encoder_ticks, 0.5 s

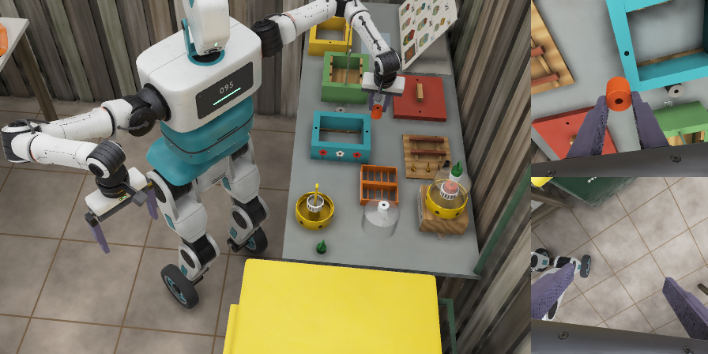R joints 10 110 16 105 -63 109 -160, 320 -452 390, 0 0 -100, 0 -100 0, 128. L joints 110 88 -116 112 80 -99 -31, 318 506 157, -16 23 -96, -82 -57 0, 33. Torso joints 388. Base. Camera 1113 -739 1549, -46 42 -78, 68 73 -1
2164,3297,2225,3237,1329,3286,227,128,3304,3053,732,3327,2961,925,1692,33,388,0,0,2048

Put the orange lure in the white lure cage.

2164,3299,2226,3235,1331,3286,226,128,3319,2836,722,3355,3088,947,1917,27,386,0,0,2048
